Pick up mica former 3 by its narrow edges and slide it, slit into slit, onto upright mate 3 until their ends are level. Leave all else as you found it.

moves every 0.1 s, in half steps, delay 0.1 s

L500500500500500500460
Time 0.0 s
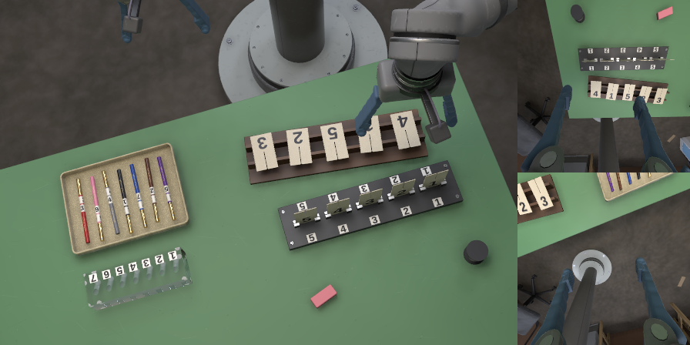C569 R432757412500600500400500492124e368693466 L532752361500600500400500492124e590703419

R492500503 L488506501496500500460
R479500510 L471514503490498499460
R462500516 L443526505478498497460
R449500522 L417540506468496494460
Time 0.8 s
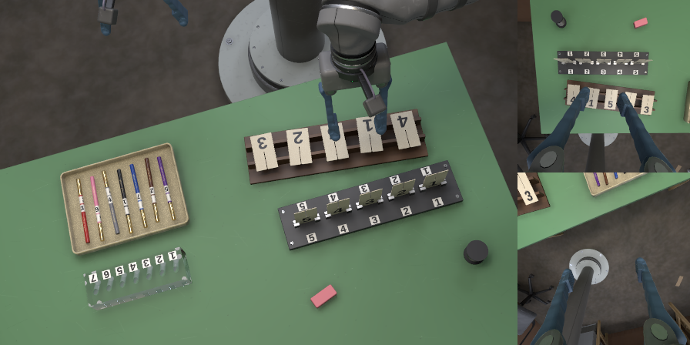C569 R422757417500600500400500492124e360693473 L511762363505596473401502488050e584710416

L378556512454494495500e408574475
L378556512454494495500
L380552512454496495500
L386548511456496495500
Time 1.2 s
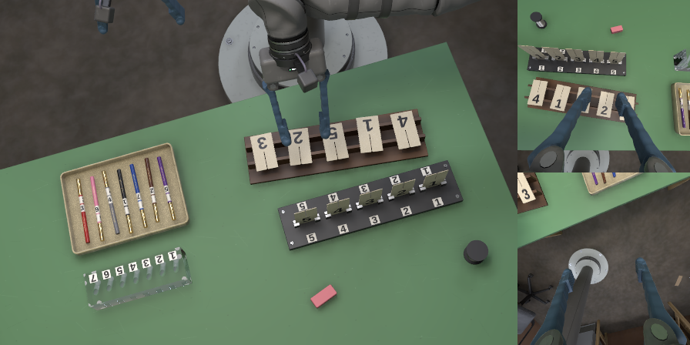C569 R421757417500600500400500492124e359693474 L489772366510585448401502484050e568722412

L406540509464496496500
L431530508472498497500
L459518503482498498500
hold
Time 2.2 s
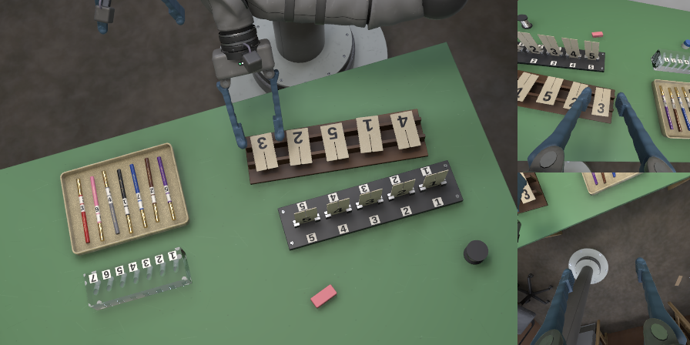C569 R421757417500600500400500492124e359693474 L472779368513571431402500481050e547735412

L501528490
L501530488500502500500
L501530490
L503530490
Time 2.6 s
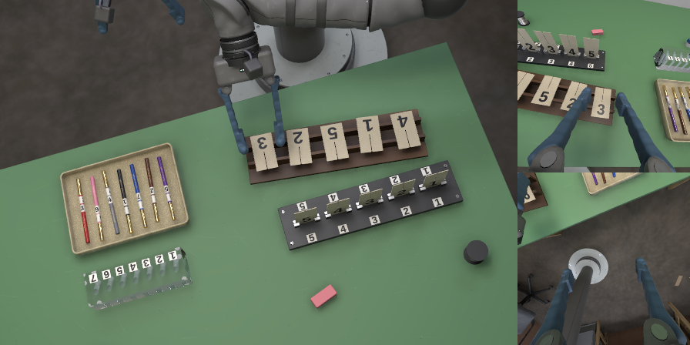C569 R421757417500600500400500492124e359693474 L472783366513571431402500481050e547736412

L503528492
L501524494
L500516496
hold
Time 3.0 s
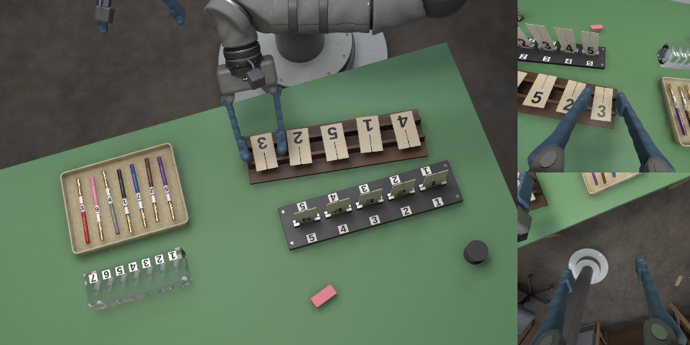C569 R421757417500600500400500492124e359693474 L472788364513571430402500482050e547737413

L500504500
L500500500500500500477
hold
hold
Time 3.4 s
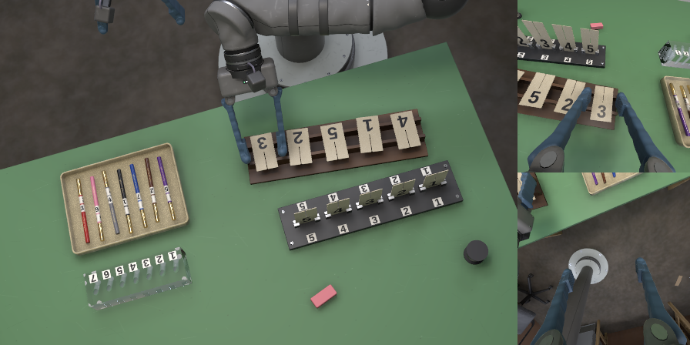C569 R421757417500600500400500492124e359693474 L472789364513571431402500482050e547737413

L500500500
hold
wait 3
L500480500e501488494
L502462498502498502500e503482490
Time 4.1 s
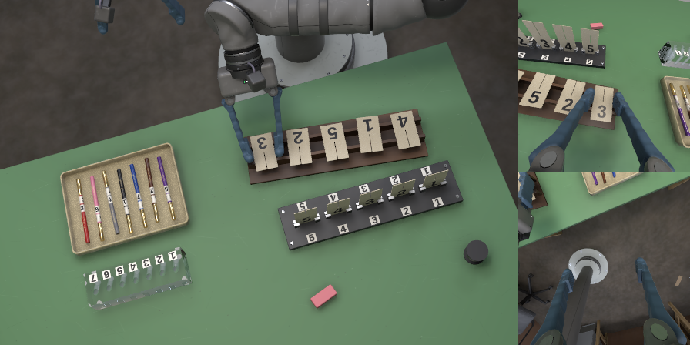C569 R421757417500600500400500492124e359693474 L472789364513571431402500482038e547737413

L511450495507490511500
L523454491512482519500
L532466486517476526500
L536478484519474530500
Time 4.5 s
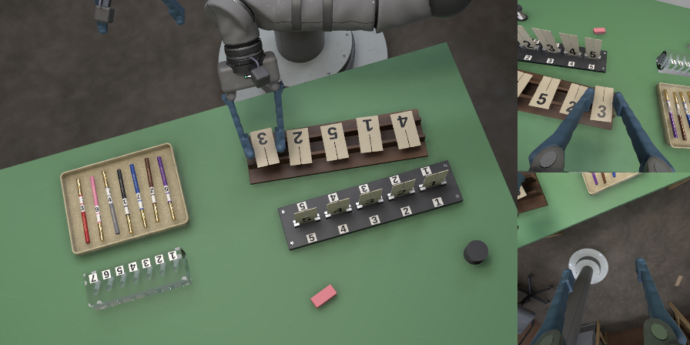C569 R421757417500600500400500492124e359693474 L474782364512574434403495477038e550734412

L536486484520474533500
L536488484518472532500
L538488484520472533500
L536488484520472533500
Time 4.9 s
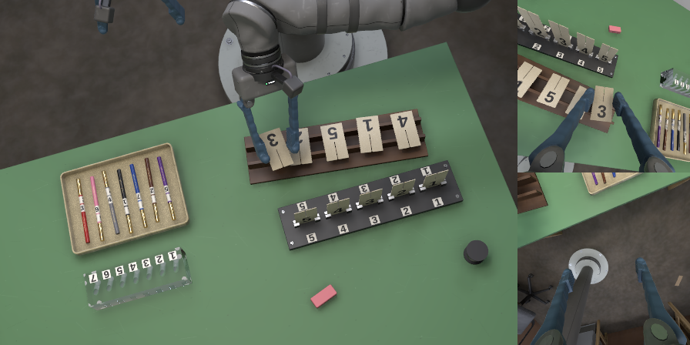C569 R421757417500600500400500492124e359693474 L480779361507583444410481461038e558731412

L538488484520474533500
L536488484520472533500
L536488484520472533500
L536486484520472533500
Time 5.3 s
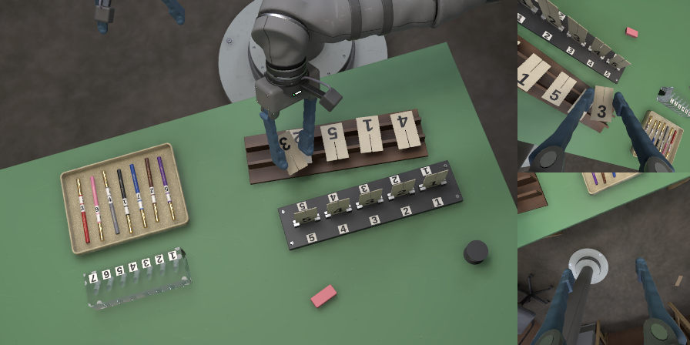C569 R421757417500600500400500492124e359693474 L487777358499590456423471443038e566728414

L536486484518474532500
L536486484518472532500
L536486484520472533500
L536486484520472533500
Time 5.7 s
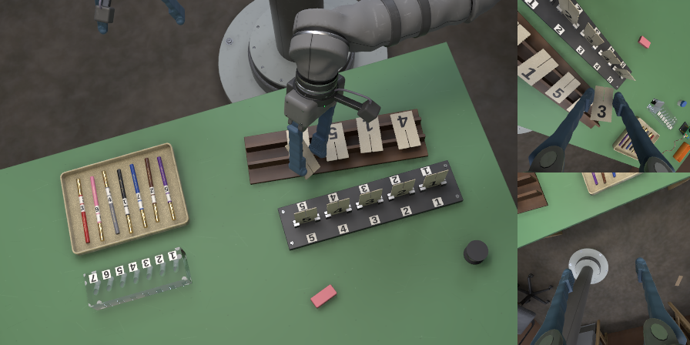C569 R421757417500600500400500492124e359693474 L493774355487593466441465427038e575725416

L536486484520474533500
L536486484518474532500
L536486484518472532500
L536486482518472532500
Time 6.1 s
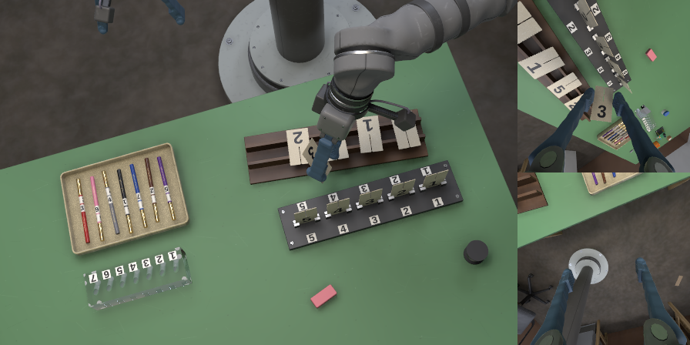C569 R421757417500600500400500492124e359693474 L500772352474593475461466415038e582722420

L536486482520472533500
L536484482520472533500
L534484484520472533500
L536484482518472532500
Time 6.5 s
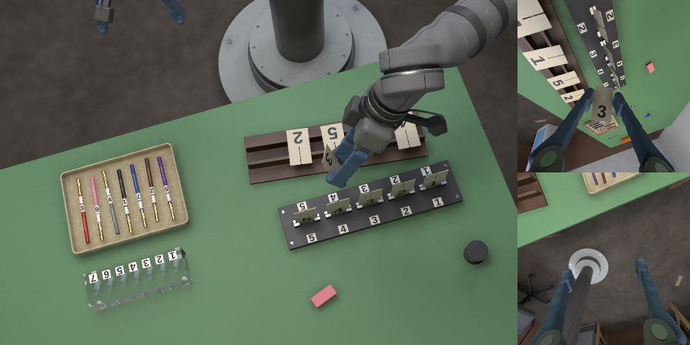C569 R421757417500600500400500492124e359693474 L506769349459589480483472406038e588720423

L536484482518472532500
L536484482518472532500
L534486484520474533500
L534488482519474530500
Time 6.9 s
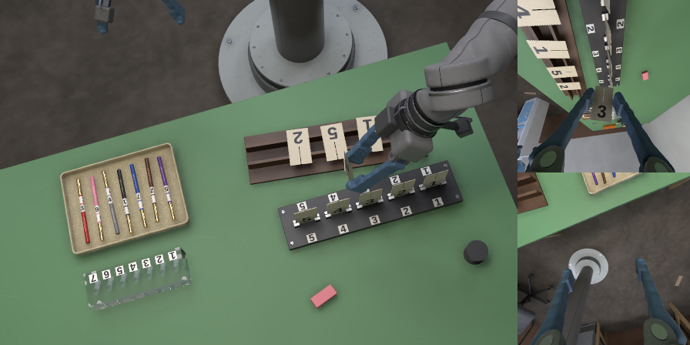C569 R421757417500600500400500492124e359693474 L512767346446582483504482402038e593719427

L532494484517476528500
L528502485515478526500
L521516490510484519500
L513526493507490511500
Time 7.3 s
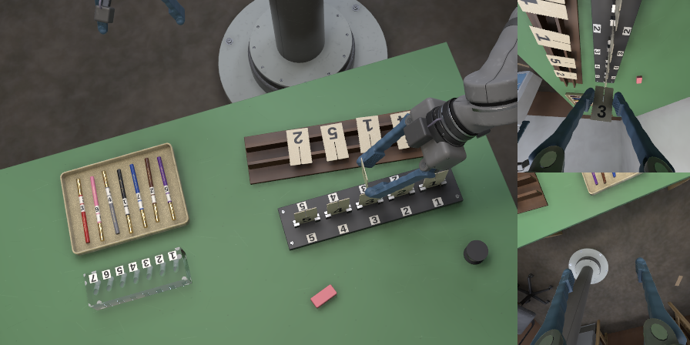C569 R421757417500600500400500492124e359693474 L518765343435573482521495402038e596719430

L504524496
hold
L500504500
hold
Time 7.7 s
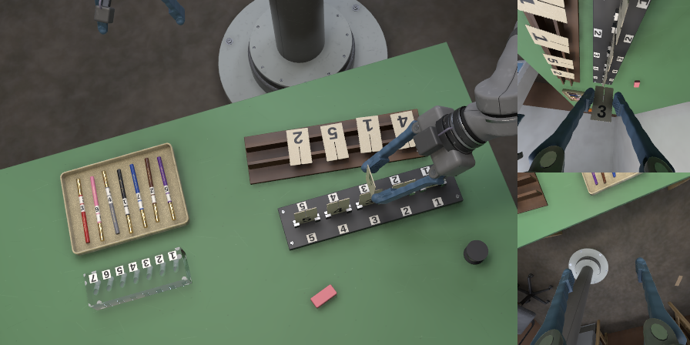C569 R421757417500600500400500492124e359693474 L519769342432571482526500403038e596720431

hold
L502500500
L504504500
L506506501500498500500
L506510501
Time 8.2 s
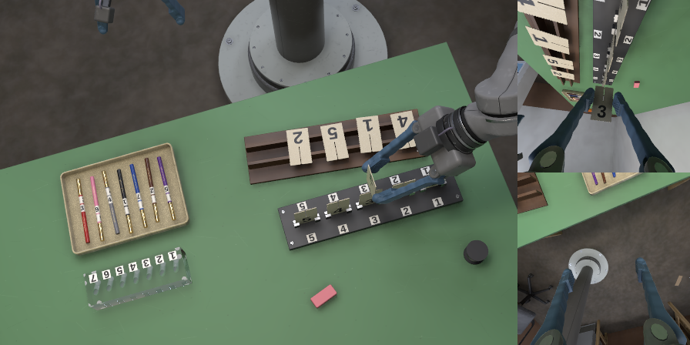C569 R421757417500600500400500492124e359693474 L520769342432571482526500403038e596720431

L504512500
L500514500
L500514500
L500512500
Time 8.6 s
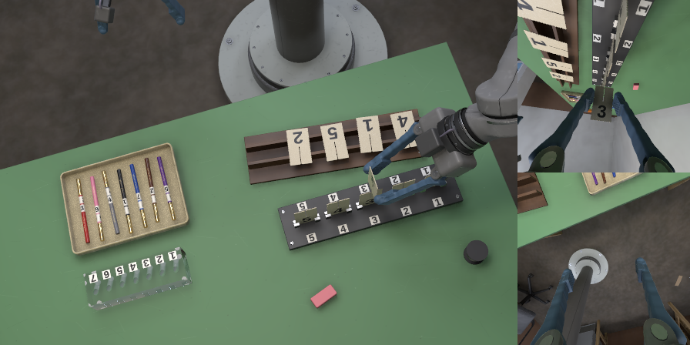C569 R421757417500600500400500492124e359693474 L520771342432571481526500404038e597721432

L500512500
L500512500
L500514500
L500514500
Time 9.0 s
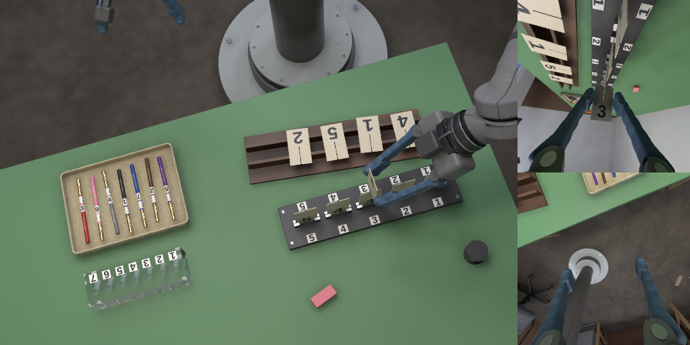C569 R421757417500600500400500492124e359693474 L520774342432571481527500404038e596722432

L498514500
L500514500
L500514500
L500514500
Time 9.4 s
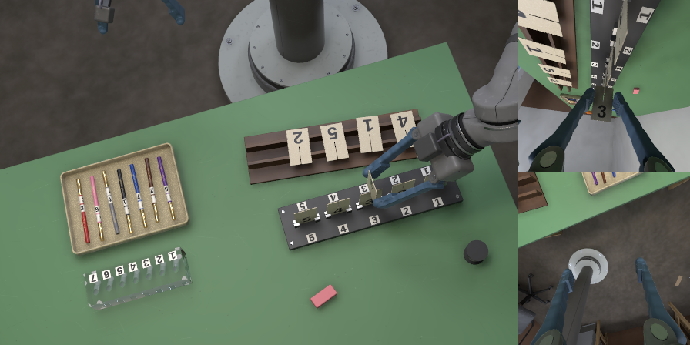C569 R421757417500600500400500492124e359693474 L520776342432571481527499404038e596723432

L500512500
L500512500
L500512500
L500514500
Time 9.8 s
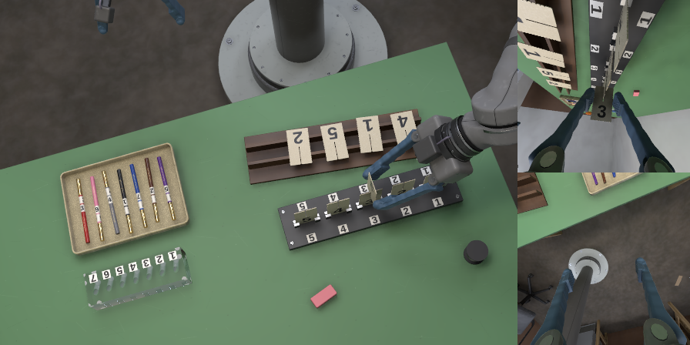C569 R421757417500600500400500492124e359693474 L520778342432571481527500404038e595724432

L500514500
L500512500
L500512500
L500512500
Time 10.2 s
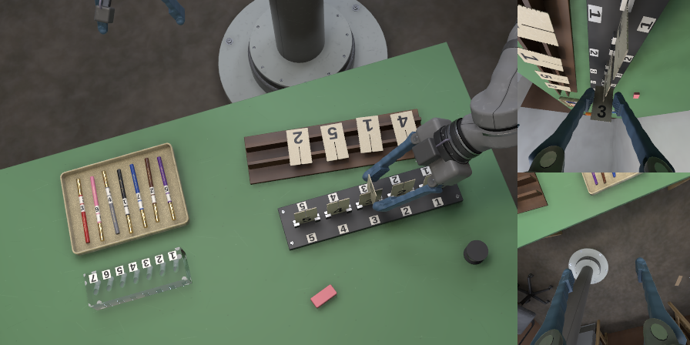C569 R421757417500600500400500492124e359693474 L520781342432571481526500404038e595725432

L500514500
L500516500
L500514500
L500514500
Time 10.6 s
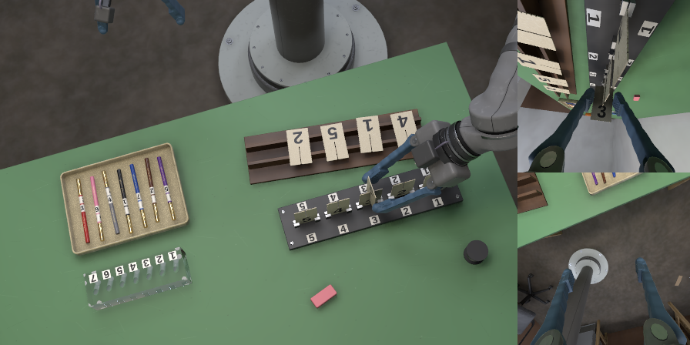C569 R421757417500600500400500492124e359693474 L520783342432571481527500404038e594726432

L500512500
L500512500
L500512500
L500514500
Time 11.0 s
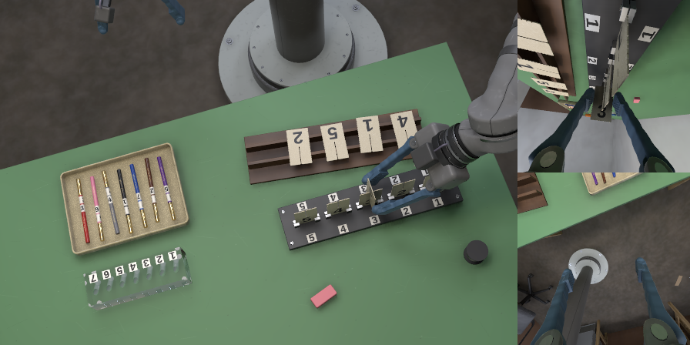C569 R421757417500600500400500492124e359693474 L520785342432571481527500404038e593727432

L500514500
L500514500
L500512500
L500512500
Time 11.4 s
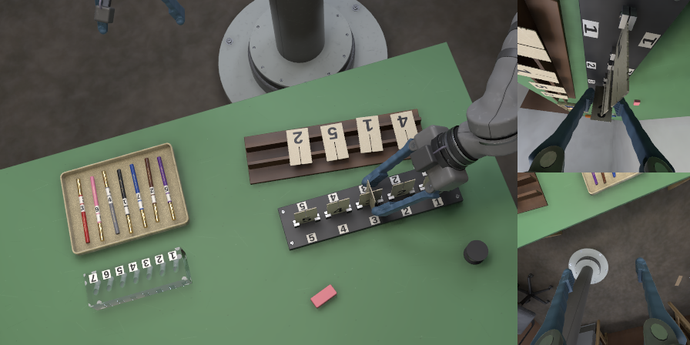C569 R421757417500600500400500492124e359693474 L520788342432571481526500404038e593728432

L500512500
L500510498
L500508498
hold
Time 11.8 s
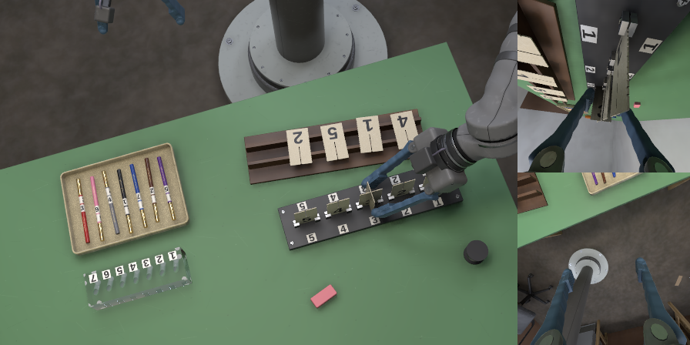C569 R421757417500600500400500492124e359693474 L520790342432571481526499404038e592729432

hold
L500500500
hold
hold
hold
L500500500500500500520
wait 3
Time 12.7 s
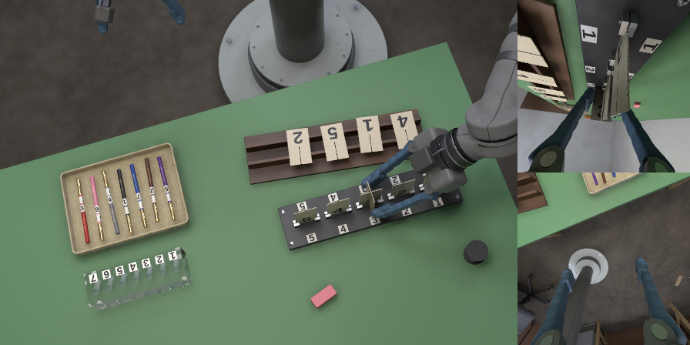C569 R421757417500600500400500492124e359693474 L520790342432571481527499404048e592729432

hold
L506490501
L514478504
L523454507
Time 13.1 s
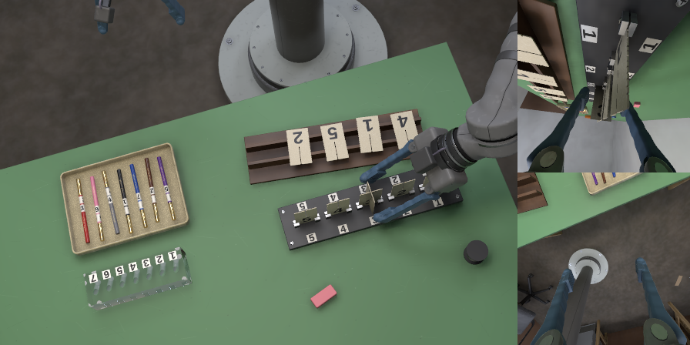C569 R421757417500600500400500492124e359693474 L520789342432571481527499404058e592729432

L529436509
L535424510
L535422510
L529434509
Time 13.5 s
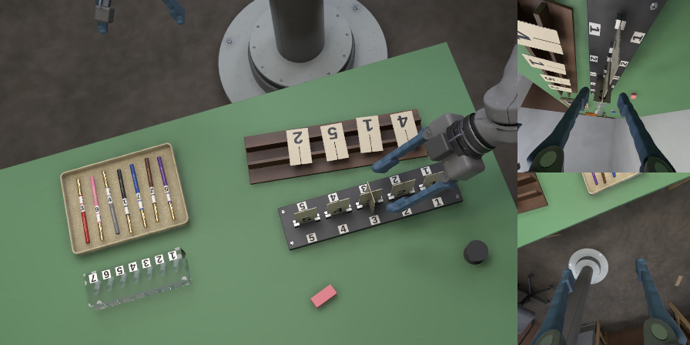C569 R421757417500600500400500492124e359693474 L526778344432571480527499404058e598723434

L521450507
L512472503
L506486501
hold
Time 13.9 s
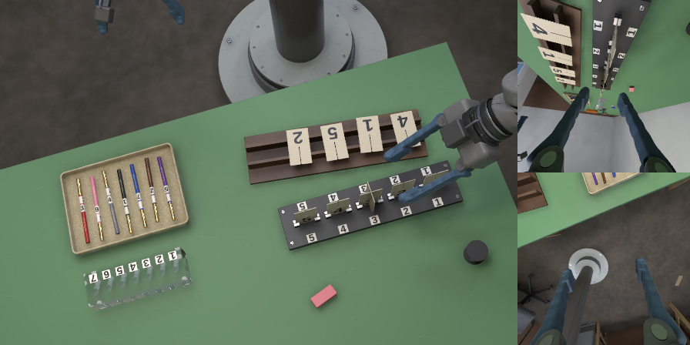C569 R421757417500600500400500492124e359693474 L529769345432571481527499404058e602716436

hold
hold
hold
hold
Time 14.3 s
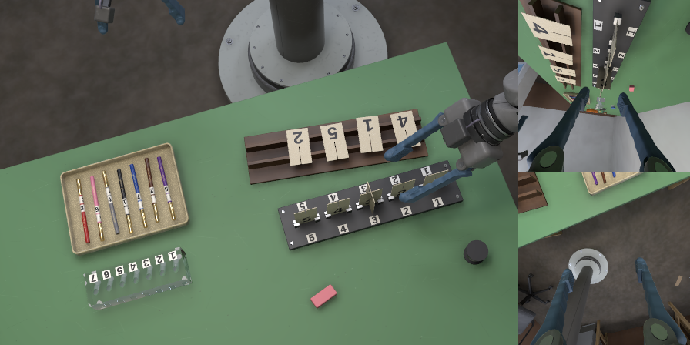C569 R421757417500600500400500492124e359693474 L530769345432571481527499404058e602716436

hold
hold
hold
hold
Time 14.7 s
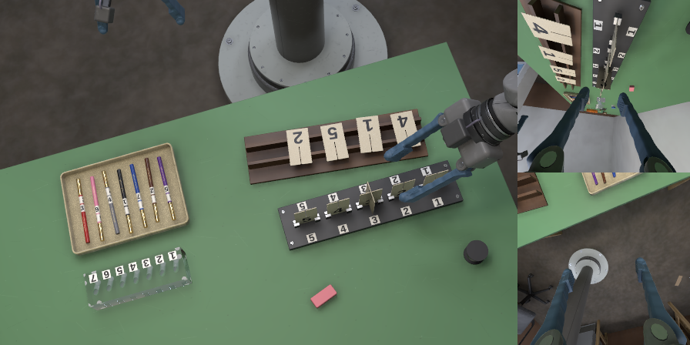C569 R421757417500600500400500492124e359693474 L530769345432571481527499404058e602716436

done
